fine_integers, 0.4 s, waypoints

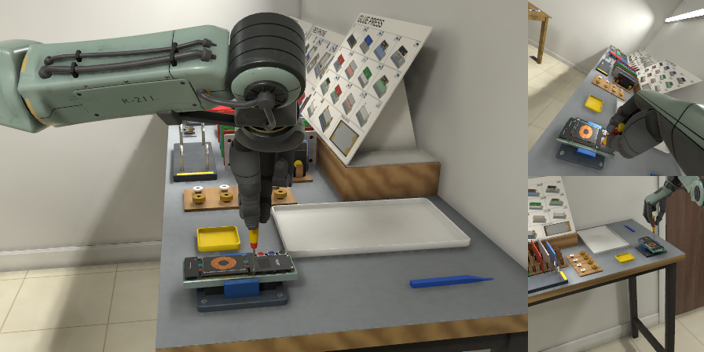R 571 -228 133, 3 9 -100, 58 81 9, 1, tips 21 45 148, 32 66 151, 7 63 150, -14 51 70. Base. Camera 245 -787 425, 49 80 -35, 85 -52 0
57088,-22842,13321,9556,29881,1521,55,2139,4477,14844,3170,6622,15065,749,6262,15007,-1361,5110,6956,0,0,0

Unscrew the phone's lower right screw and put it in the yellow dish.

57453,-22901,13470,1517,31611,1500,0,2230,5052,14680,2942,6062,14845,772,6195,14937,-1359,5113,6948,-6,4,0
